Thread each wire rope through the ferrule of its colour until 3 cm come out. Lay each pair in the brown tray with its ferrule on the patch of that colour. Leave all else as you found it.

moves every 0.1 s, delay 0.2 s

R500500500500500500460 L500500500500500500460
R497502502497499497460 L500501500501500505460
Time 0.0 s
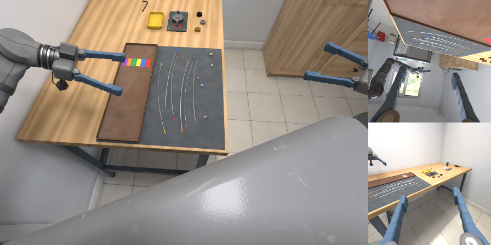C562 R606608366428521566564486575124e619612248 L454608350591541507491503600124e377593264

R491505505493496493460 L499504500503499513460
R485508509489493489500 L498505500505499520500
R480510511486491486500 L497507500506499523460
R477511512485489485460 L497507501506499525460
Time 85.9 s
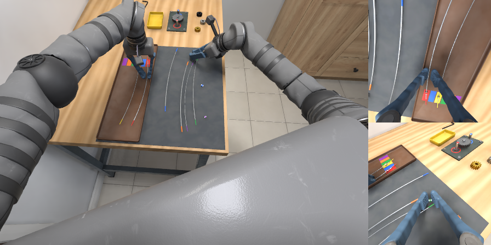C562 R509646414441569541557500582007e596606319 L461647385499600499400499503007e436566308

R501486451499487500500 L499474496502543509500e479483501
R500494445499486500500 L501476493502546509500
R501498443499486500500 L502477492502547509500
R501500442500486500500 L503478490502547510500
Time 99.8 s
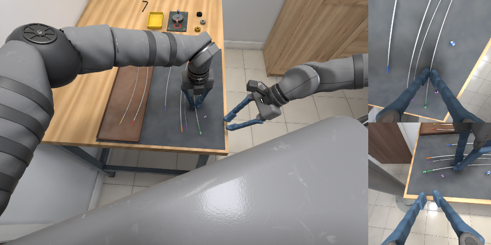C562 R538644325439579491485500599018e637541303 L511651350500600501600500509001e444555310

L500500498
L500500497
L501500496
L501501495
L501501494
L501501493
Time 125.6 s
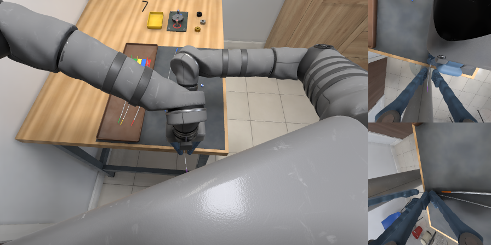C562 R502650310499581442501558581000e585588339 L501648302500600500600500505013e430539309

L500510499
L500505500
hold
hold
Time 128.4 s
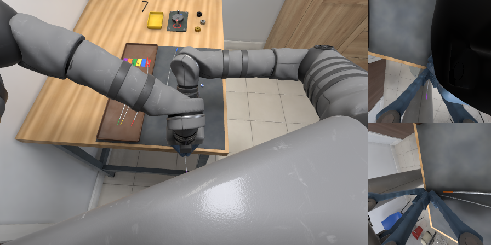C562 R502650310498581442502558581000e586588338 L501652302500600500600500505000e431542309

hold
hold
hold
hold
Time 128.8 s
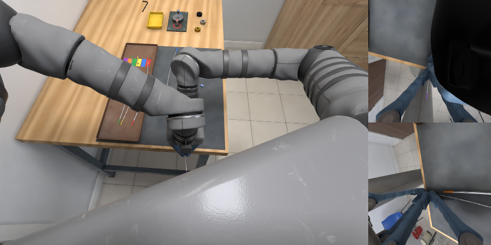C562 R502650310498581442502558581000e586588338 L501652302500600500600500505000e431542309

hold
hold
hold
hold
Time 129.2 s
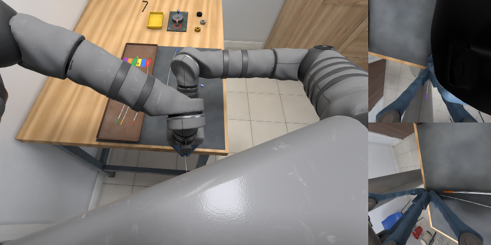C562 R502650310498581442502558581000e586588338 L501652302500600500600500505000e431542309

hold
hold
hold
hold
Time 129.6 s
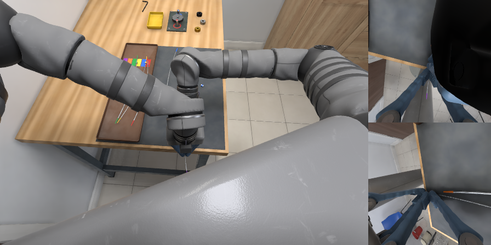C562 R502650310498581442502558581000e586588338 L501652302500600500600500505000e431542309

hold
hold
hold
hold
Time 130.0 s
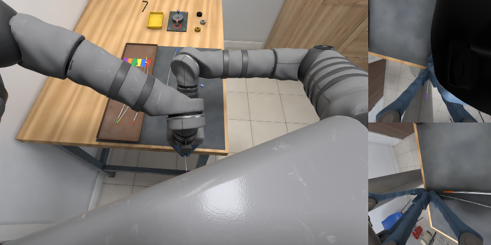C562 R502650310498581442502558581000e586588338 L501652302500600500600500505000e431542309

hold
hold
hold
hold
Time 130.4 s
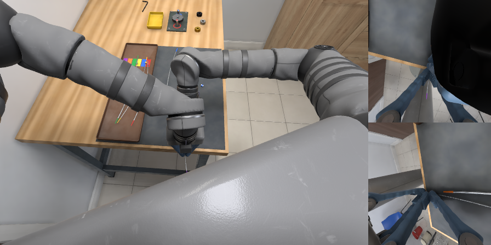C562 R502650310498581442502558581000e586588338 L501652302500600500600500505000e431542309

hold
hold
hold
hold
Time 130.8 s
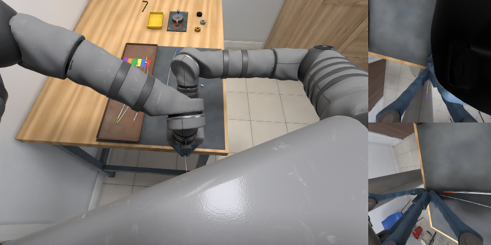C562 R502650310498581442502558581000e586588338 L501652302500600500600500505000e431542309

hold
hold
hold
hold
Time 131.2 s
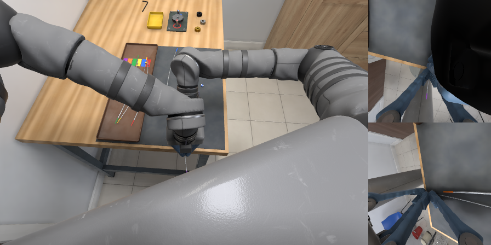C562 R502650310498581442502558581000e586588338 L501652302500600500600500505000e431542309

hold
R502494498
R503484500500500500500
R509479505503500505500
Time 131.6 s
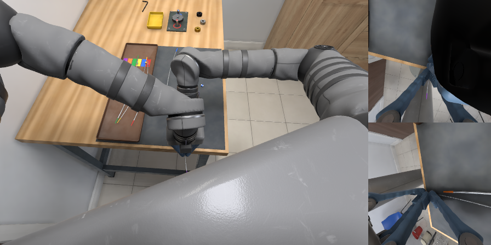C562 R502650310498581442502558581000e586588338 L501652302500600500600500505000e431542309

R514479511508500511500
R521487514511500515500
R525494515513500517518 L500501500
R527498515514500518500 L500498501
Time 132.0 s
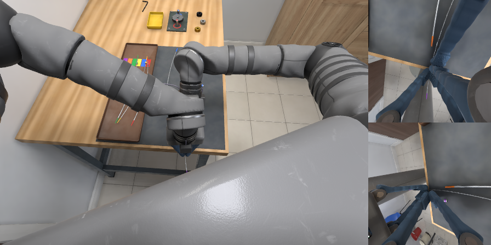C562 R505644311494584446498554584000e594584337 L501652302500600500600500505000e431542309

R527500515515501519500 L499494503
R528500515515501519500 L499490512
R528500515515500519500 L498488523
R528500515515500518500 L498491537e494497499
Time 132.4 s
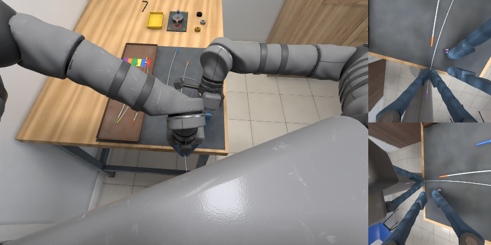C562 R514644317474588461488538592018e612578326 L501651303500600500600500505000e430541309

R527501515515500518500 L498494547500499500500
R527501515515500519500 L498498553501499500500
R527501516515500519500 L498499556502498500500
R526501515514501518500 L497500557503498500500
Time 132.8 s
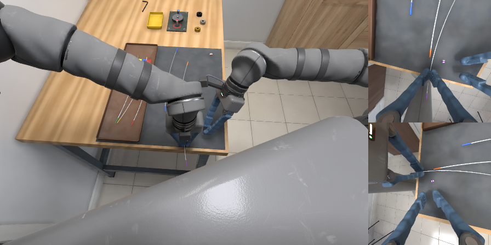C562 R522644321457587475482520596018e628569313 L500648316500600500600500505000e429541309

R524501515513501517500 L497500557503498500500
R518501512510501512500 L497500557504497501500
L499500555
L508503543503498500500
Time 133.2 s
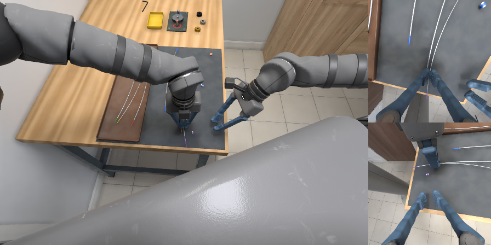C562 R530644326442580486481503598018e636556303 L499648333500600503600500507000e430542309

L516506529503498500500
L518506515
hold
hold
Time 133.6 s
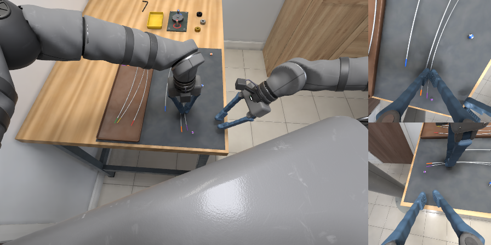C562 R531644326440579488481500598018e637555302 L502649344499600505600500510000e437545310

hold
hold
hold
hold
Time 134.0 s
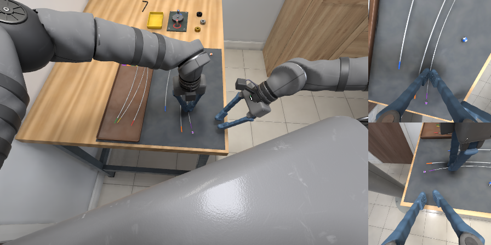C562 R531644326440579488481500598018e637555302 L504650345499600506599500510000e438545310

L500501498
L500501496499500500500
L500502495
L500502495498500499500
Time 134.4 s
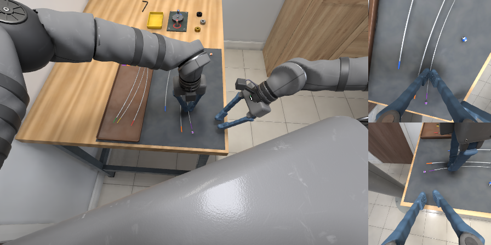C562 R531644326440579488481500598018e637555302 L504650345499600506600500510000e438545310

L500501496
hold
hold
hold
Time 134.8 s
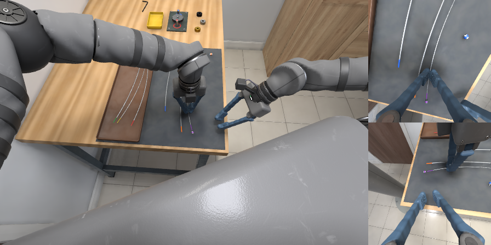C562 R531644326440579488481500598018e637555302 L504651343500600504600500510000e437546310

hold
hold
hold
hold
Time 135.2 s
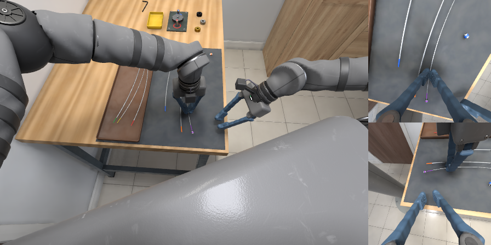C562 R531644326440579488481500598018e637555302 L504651343500600504600499510000e437546310

hold
hold
L501501500
hold
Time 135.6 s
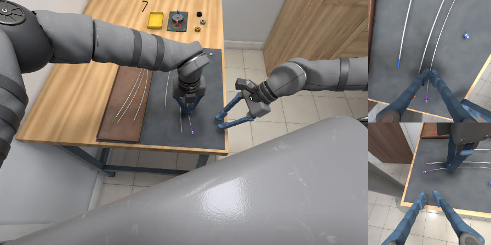C562 R531644326440579488481500598018e637555302 L504651343500600504600499510000e437546310

hold
hold
hold
hold
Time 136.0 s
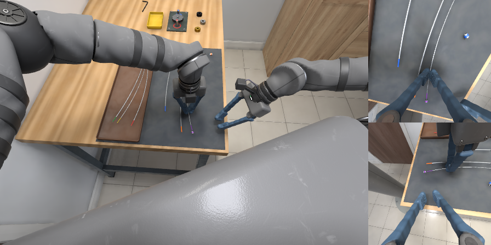C562 R531644326440579488481500598018e637555302 L504651343500600504600500510000e437546310

hold
hold
hold
L500500499
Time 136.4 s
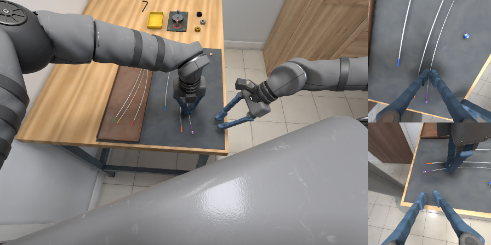C562 R531644326440579488481500598018e637555302 L504651343500600504600500510000e437546310

L500500497
L500500496
L500500495
L501501495
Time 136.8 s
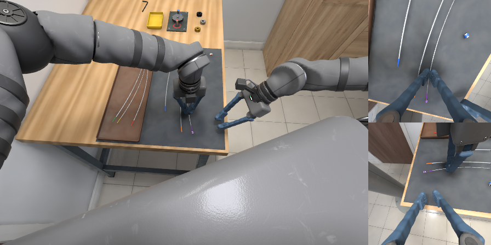C562 R531644326440579488481500598018e637555302 L504651343500600504600499510000e437546310

L501501493
L502501491
L503500488
L503500486
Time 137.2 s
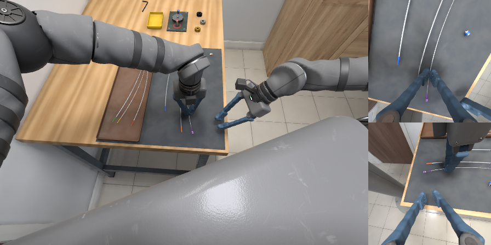C562 R531644326440579488481500598018e637555302 L504651341500600504600500510000e437546310

L503500484
L503500484
L503500485
L503500486
